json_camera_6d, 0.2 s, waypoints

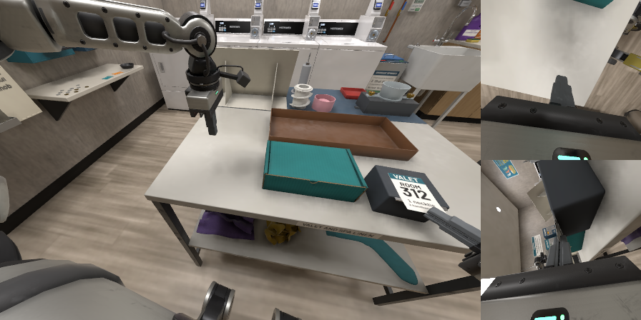R 412 117 339, -48 -55 69, -4 79 61, 0. L -76 -83 442, 1 67 74, -17 73 -66, 0. Base. Camera 397, 0 -72 -69
{"right": {"position": [0.412, 0.117, 0.339], "rotation": [0.878, -0.265, 0.399, -0.037, 0.794, 0.607], "gripper": 0.000}, "left": {"position": [-0.076, -0.083, 0.442], "rotation": [0.985, 0.122, -0.126, -0.175, 0.728, -0.663], "gripper": 0.000}, "base": [0.000, 0.000, 0.000]}

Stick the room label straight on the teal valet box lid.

{"right": {"position": [0.412, 0.114, 0.338], "rotation": [0.877, -0.260, 0.403, -0.038, 0.800, 0.599], "gripper": 0.000}, "left": {"position": [-0.026, -0.081, 0.443], "rotation": [0.984, 0.124, -0.126, -0.177, 0.727, -0.663], "gripper": 0.001}, "base": [0.000, 0.000, 0.000]}
